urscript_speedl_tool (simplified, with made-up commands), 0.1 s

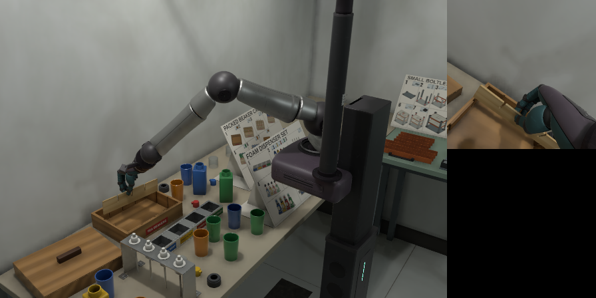R -361 894 1512, -9 99 5, -77 -10 64, 0, tips 16 40 124, 24 54 125, 6 53 125, -10 43 56, -21 40 53. Base. Camera 1026, 0 43 90, 100 0 0

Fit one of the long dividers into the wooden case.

speedl(in_tool([-0.005, 0.007, 0.011, 0.00, 0.01, -0.09]), a=5)
rq_move(255)
set_thumb([0.000, 0.000, 0.000])
set_index([0.000, 0.000, 0.000])
set_middle([0.000, 0.000, 0.000])
set_ring([0.000, 0.000, 0.000])
set_little([0.000, 0.000, 0.000])
set_base([0.000, 0.000, 0.00])
